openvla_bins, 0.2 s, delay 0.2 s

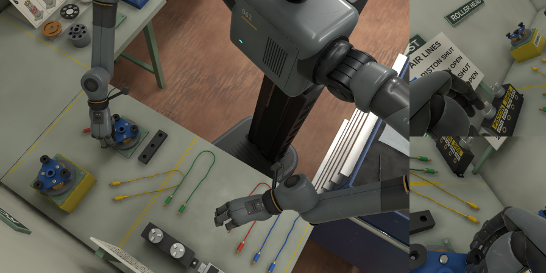R -325 3 1176, 1 40 92, -4 91 -40, 19, tips 17 29 123, 25 65 124, 6 64 124, -14 43 56. L 67 226 940, -33 52 79, 91 -5 42, 36, tips 17 -21 124, 26 -73 125, 6 -73 125, -13 -40 67. Camera 2023, -1 -40 -92

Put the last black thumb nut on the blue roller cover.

128 128 127 128 150 178 11 128 128 128 128 128 128 128 128 128 128 128 128 128 128 128 128 128 128 93 128 128 128 128 128 128 128 128 128 128 128 128
